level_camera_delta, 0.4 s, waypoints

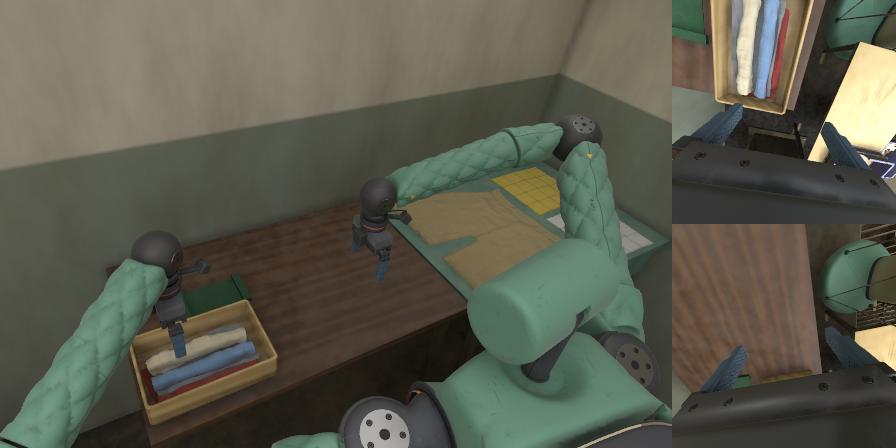R 143 826 904, 0 100 0, 49 1 -87, 110. L -278 796 630, -1 100 -1, 48 0 -88, 110. Camera 1073, 5 62 79, 100 -7 0

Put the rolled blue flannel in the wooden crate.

R539495516500500499500 L505493495500500500500
